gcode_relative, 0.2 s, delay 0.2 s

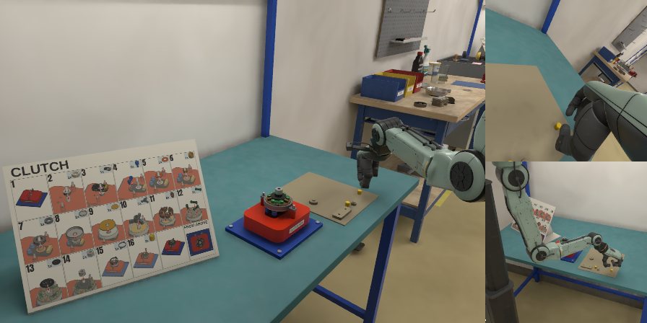R 591 -187 41, 2 -1 -100, 81 -59 2, 10, tips 22 36 128, 24 77 130, 8 52 90, -13 48 80. Base. Camera -202 694 587, 81 -44 -39, -46 -89 3

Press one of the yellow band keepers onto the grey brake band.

G91 G1 X0.1 Y-0.1 Z-0.8 A-0.3 B0.0 C0.1 S9.4
M100 (thumb) -0.2 0.4 1.0
